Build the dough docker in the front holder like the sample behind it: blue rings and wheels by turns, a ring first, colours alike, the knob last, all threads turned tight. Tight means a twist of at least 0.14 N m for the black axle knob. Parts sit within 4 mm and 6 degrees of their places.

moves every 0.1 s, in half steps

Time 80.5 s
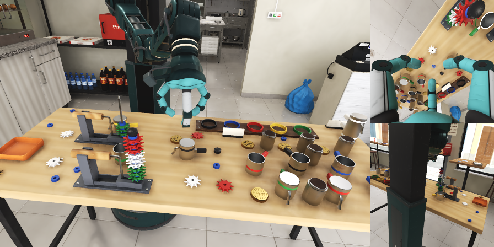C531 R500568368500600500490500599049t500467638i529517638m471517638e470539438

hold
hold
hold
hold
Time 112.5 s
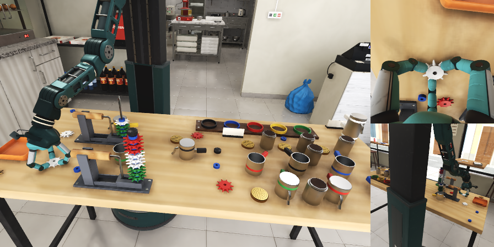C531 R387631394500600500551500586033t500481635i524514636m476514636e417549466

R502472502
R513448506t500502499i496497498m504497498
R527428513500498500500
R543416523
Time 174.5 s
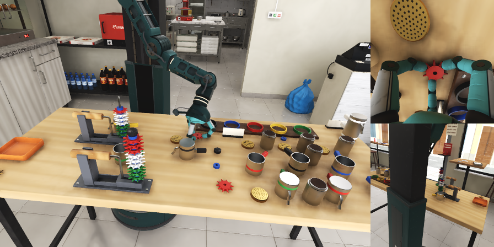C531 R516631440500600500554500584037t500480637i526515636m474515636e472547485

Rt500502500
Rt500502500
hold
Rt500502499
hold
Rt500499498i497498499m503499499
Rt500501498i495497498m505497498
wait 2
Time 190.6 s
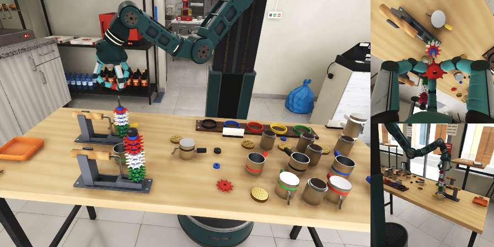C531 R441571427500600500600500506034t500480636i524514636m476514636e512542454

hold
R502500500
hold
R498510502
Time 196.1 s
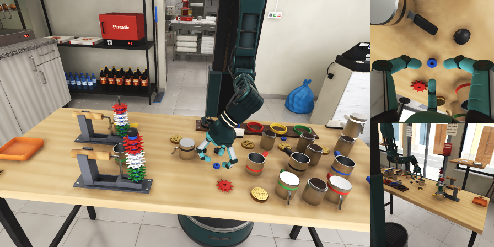C531 R531625394500600500600500506048t500468637i528516638m472516638e558559460

R498534500t500505499
R498534500
R500528500i498499499m502499499
R500518500t500502499
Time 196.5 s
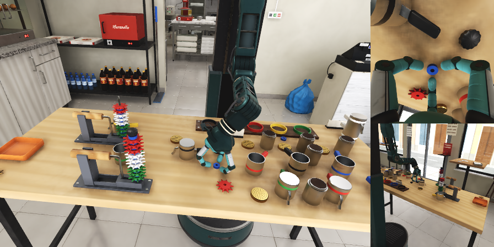C531 R531631394500600500600500506039t500472637i524514637m476514637e558559459

hold
R500502500t500501500
hold
Rt500502499i497498498m503498498
Rt500504498i494496497m506496497
R500500500500500498500t500505498i493496497m507496497
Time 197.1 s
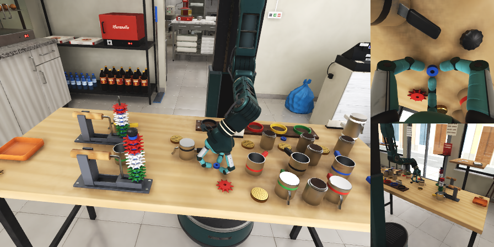C531 R531632394500600500600500506033t500475635i521512635m479512635e558559459

hold
Rt500499502i501501503m499501503
Rt500501502i499499503m501499503
Rt500503502
Rt500505501i497498501m503498501
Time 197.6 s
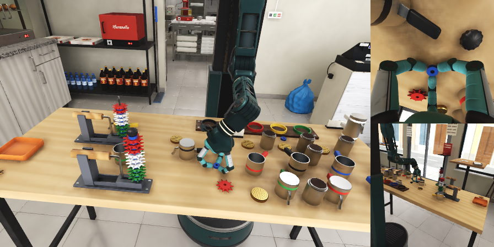C531 R531631394501600500600499506024t500479636i517510636m483510636e558559459

Rt500505500i496498500m504498500
Rt500504500i496498500m504498500
Rt500500499i498499499m502499499
Rt500502498i496498497m504498497
Rt500504496i493496494m507496494
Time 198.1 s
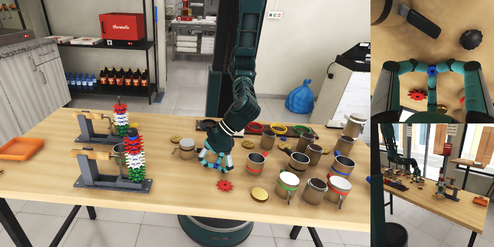C531 R531631394501600500600499506020t500481636i516509637m485509637e558559459

Ri493496495
Rm506497496
R500496500
R500484500t500503498
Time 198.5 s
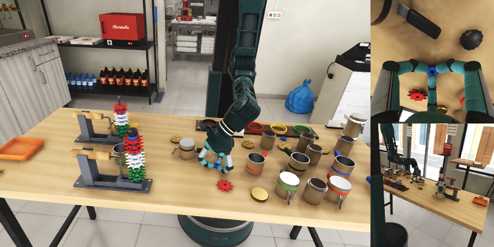C531 R531631394501600500600499506018t500482635i515509636m485509636e558559459

R496468502500500502500
R484446502
R467428506
R445422510
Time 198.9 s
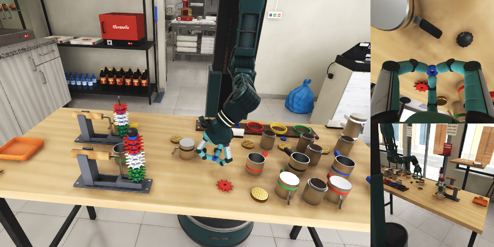C531 R528621395500600500600500506018t500482635i515509636m485509636e558559461

R426424514500498500500
R414432514
R411438518502498500500
R409442524
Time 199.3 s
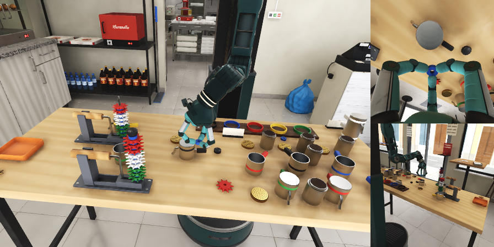C531 R512607398500600500600500507018t500482635i515509636m485509636e554559460

R408442528
R412442534
R413442539
R416442545
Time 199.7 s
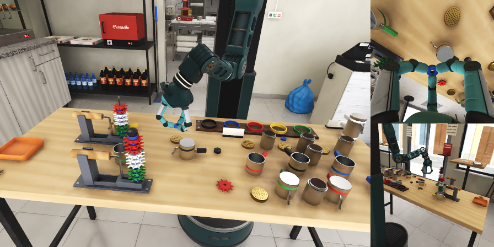C531 R493595405500600500600500507018t500482635i515509636m485509636e547558457

R418442547
R418444547
R416446547
R411452542
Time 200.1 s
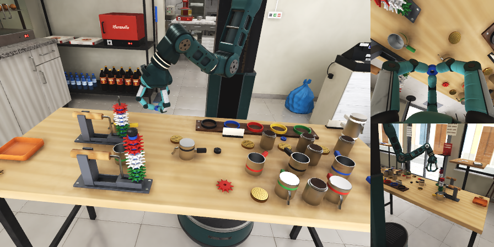C531 R476583414500600500600500507018t500482635i515509636m485508635e538555456

R405456538
R401462535
R401468535500502500500
R405476538
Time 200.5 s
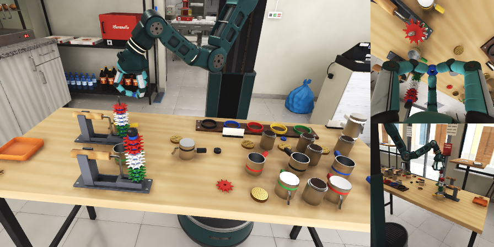C531 R456576422500600500600500507018t500482635i515509636m485508635e523549454

R415480537
R434486531
R457492523500502502500
R481498512
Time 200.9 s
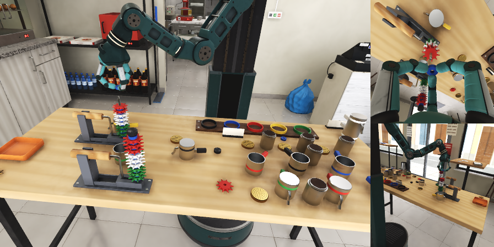C531 R442573429501600500600499506018t500482635i515509636m485508635e514543455

R496498504
hold
hold
hold
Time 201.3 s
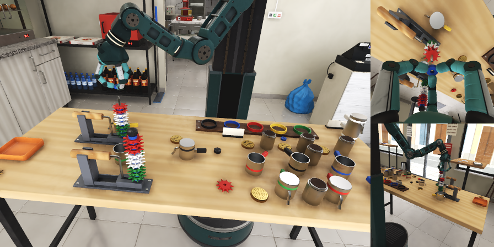C531 R442572429500600500600500506018t500482635i515509636m485508635e513543455

R500504500
R498518498
R498532498
R498536498
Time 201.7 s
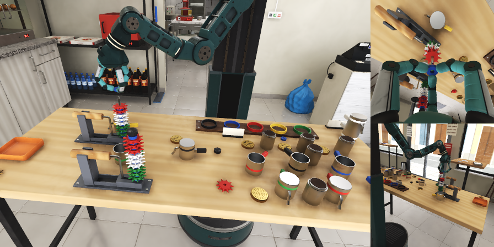C531 R441576429500600500600500506018t500482635i515509636m485508635e514544455

R500532500
R500530500i494495495m505497497
R500528500
R500532500
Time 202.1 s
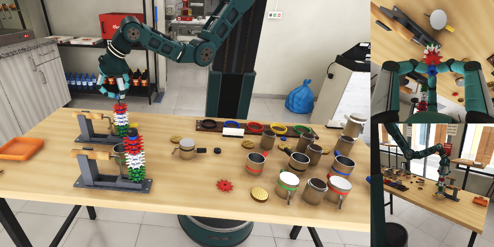C531 R441582429500600500600500506018t500482635i515509636m485508635e516545456

R502534500
R500534500t500503499i494495496
R500524500i494495496
R500514500i494495496
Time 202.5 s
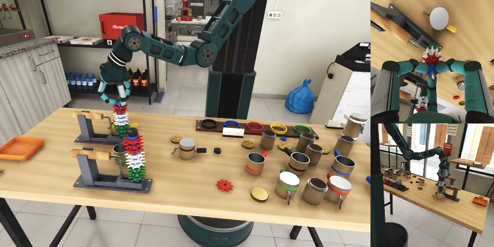C531 R441588429500600500600500506018t500482636i515509636m485508635e517546456

Ri494495495
Ri494495495
Ri494495495
Ri495496497m503498499
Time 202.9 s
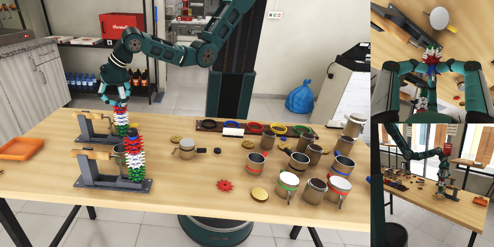C531 R441589429500600500600500506018t500482636i515509636m485508635e517546457

Rt500501500i498499499m501499500
Rt500499500i501500500m499500500
R500498500t500498500i501501500
R500494500t500498500i502501500m498501500
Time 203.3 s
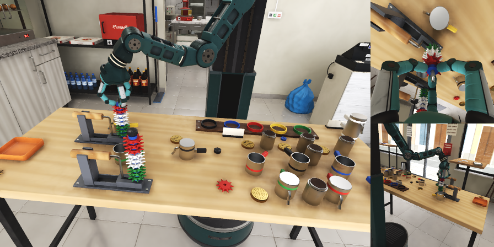C531 R441589429500600500600500506021t500481636i517510636m484509636e517546457

R500478500t500497500m498501500
R500460500t500495500i505503500m495503500
R502442498t500489500i509505500m490506500
R509436495500498500500t500489502i510506502m489506502
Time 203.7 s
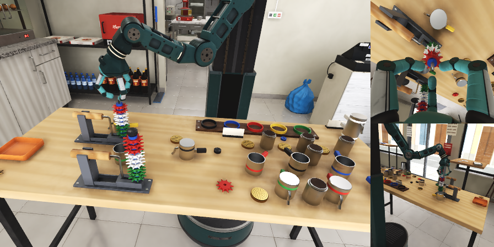C531 R441580428500600500600500506036t500472636i523513636m478513636e516545456

R531442479500496500500
R557456462500494500500
R582478447500494500500m498501501
R595500438500492498500
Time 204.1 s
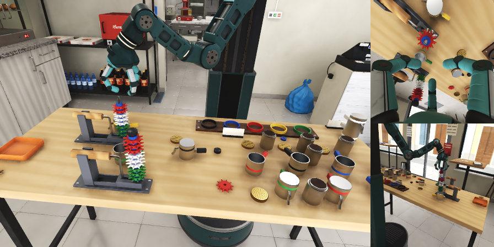C531 R454573420499600500600501510049t500467638i528516638m472516638e520546453

R600522437500492498500
R597536439500492498500
R593546440500492498500
R591550442500494500500
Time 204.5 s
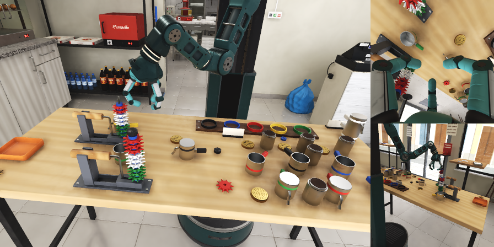C531 R474580408500600500599500516049t500467638i528516638m472516638e532552451

R591552444500494500500
R591554444500494500500
R591554442498494498500
R591552442498494498500
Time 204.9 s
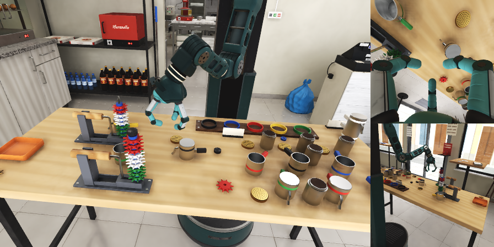C531 R492591396500600500598500520049t500467638i528516638m472516638e543555451

R591552444
R591552444500496500500
R593552442500496500500
R593552442500496500500
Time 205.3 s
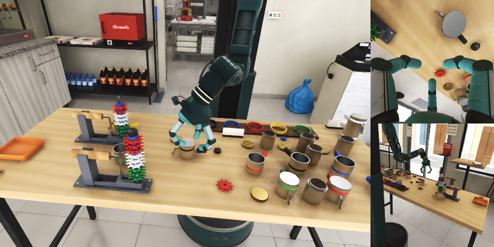C531 R511602384499600500597500522049t500467638i528516638m472516638e550556450

R591554444
R587558445498498498500
R578566450498496498500
R567570457
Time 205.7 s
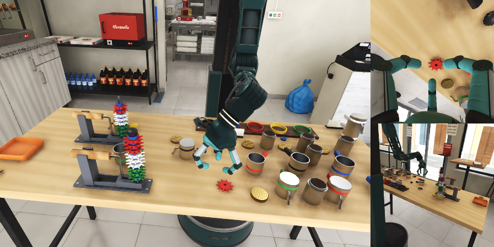C531 R528615374500600500597500525049t500467638i528516638m472516638e555554444

R545562473
R524550485
R509528495
hold
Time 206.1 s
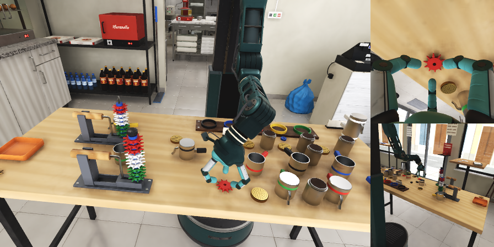C531 R533623370500600500597500525049t500467638i528516638m472516638e557552439

hold
hold
hold
R498514498
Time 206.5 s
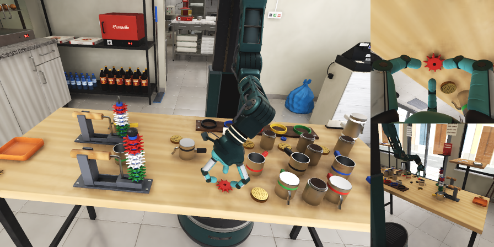C531 R533623371500600500597500525049t500467638i528516638m472516638e557552439

R498526498
R498534500
R500532500500500502500
R500528500
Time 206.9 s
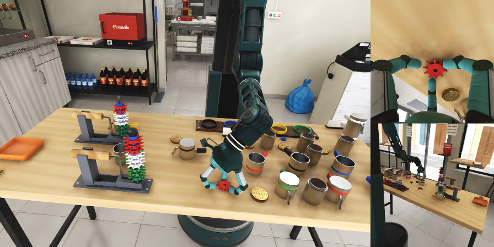C531 R533630370500600500597500525049t500467638i528516638m472516638e557551437

R502518500
R500508500
Ri501500500
R500504500
Rm499501500
Rt500502499i498499499m502499499
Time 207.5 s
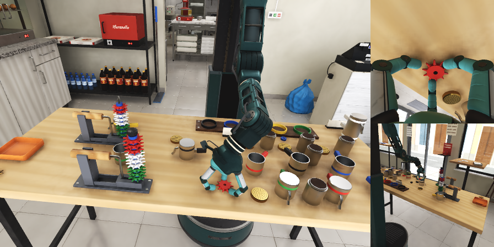C531 R533631370499600500597501525049t500467638i528516637m472516637e557551436

Rt500504499i496498499m504498499
hold
Ri495497500m505497500
Rt500502500
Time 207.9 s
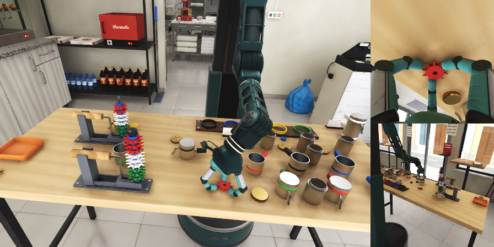C531 R533631370499600500597501525042t500471637i526515637m475515637e557551436

Rt500507500i500500499m500500499
Rt500505500i500500499m500500499
Rt500504499
Rt500502500
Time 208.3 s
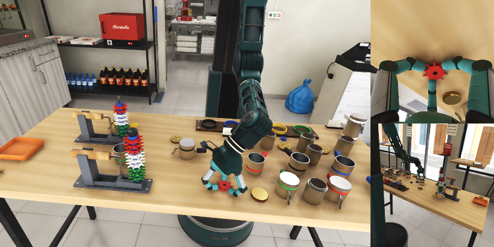C531 R533631370500600500597501525038t500477636i526515636m474515636e557551436

Rt500502500
Rt500502500
Rt500502500
Rt500502500
hold
Rt500502500
Rt500502500
hold
hold
Rt500502499
Rt500499499
Ri497499499m503498499
Rt500501498i495497498m505497498
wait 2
R498486500
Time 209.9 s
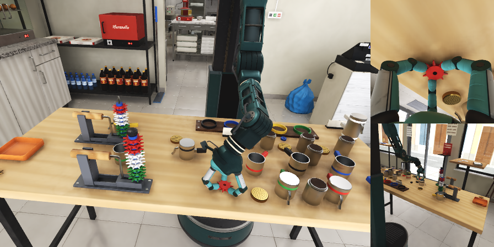C531 R533631370500600500597500525035t500479635i525514636m475514636e557551436

R496468504500500498500
R481442512500502498500
R463426524500504500500
R444418536500504500500
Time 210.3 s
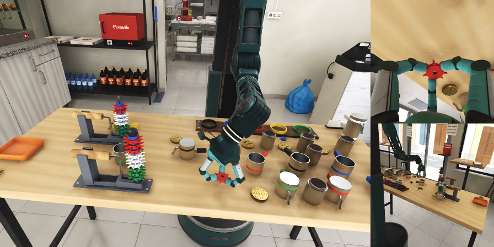C531 R529621372500600500597500523034t500480635i524514636m476514636e556553442

R430422547502504500500
R420428551502506500500
R418436553
R413438555500504500500
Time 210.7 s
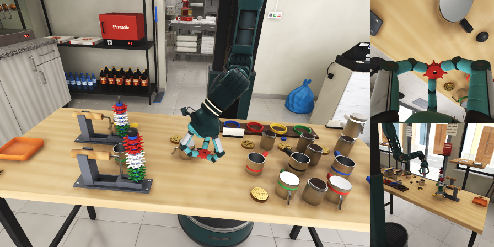C531 R514606383500600500598500520034t500480635i524514636m476514636e552556448

R413442555500504500500
R411446554
R409448554502502500500
R405452554502502500500
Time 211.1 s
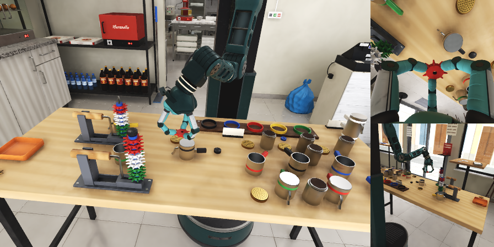C531 R496595394501600500598499518034t500480635i524514636m476514636e545556451

R405454556
R405456556500504502500
R405458556500504502500
R407458558500504500500
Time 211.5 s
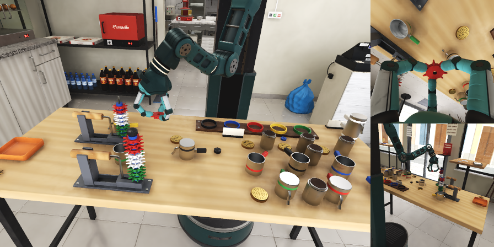C531 R476585405500600500599500516034t500480635i524514636m476514636e536553452

R409458560502506500500
R408458562500508502500
R408458562500508502500
R409460558500508500500
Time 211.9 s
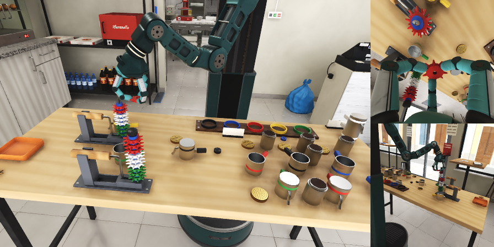C531 R457577418500600500599500512034t500480635i524514636m476514636e524549453

R414464551502508500500
R429474536502508500500
R449484520500506502500
R473492509
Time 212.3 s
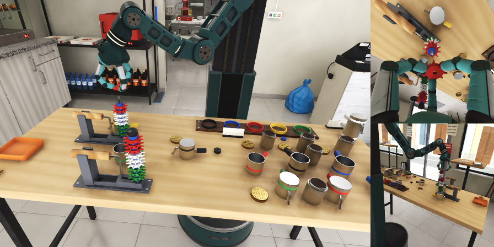C531 R442571426501600500600499506034t500480635i524514636m476514636e513542453

hold
hold
hold
hold
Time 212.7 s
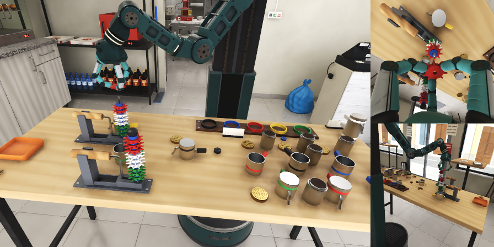C531 R441571426500600500600500506034t500480635i524514636m476514636e512542453

hold
R495514506
R492528513
R492540513
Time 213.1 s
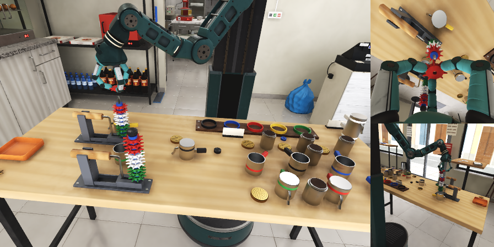C531 R440574427500600500600500506034t500480635i524514636m476514636e513542454

R495540509
R498536504
R500528500
R500526500
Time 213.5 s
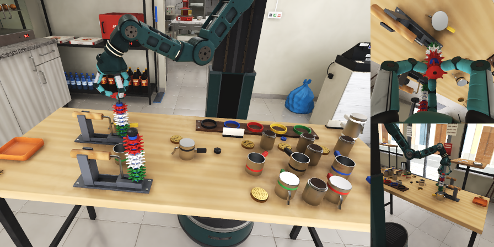C531 R440581429500600500600500506034t500480635i524514636m476514636e514544456

R502526500
R500526500
R500522500
R500512500
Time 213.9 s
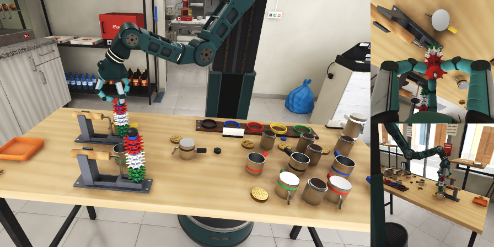C531 R440586429500600500600500506034t500480635i524514636m476514636e515545456

hold
hold
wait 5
R500498500t500499502i498499501m502499501
Rt500491510i504502508m496502508
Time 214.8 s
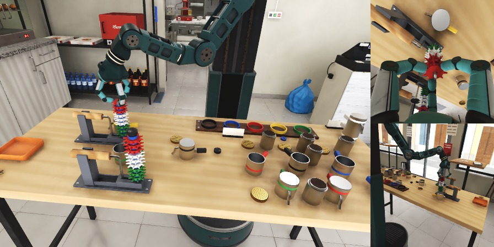C531 R440586429500600500600500506034t500479636i524514637m476514637e516545456

Rt500481515i513507514m489507513
Rt500476514i515509515m485508514
Ri514508510m486508510
Ri506504504m493504505
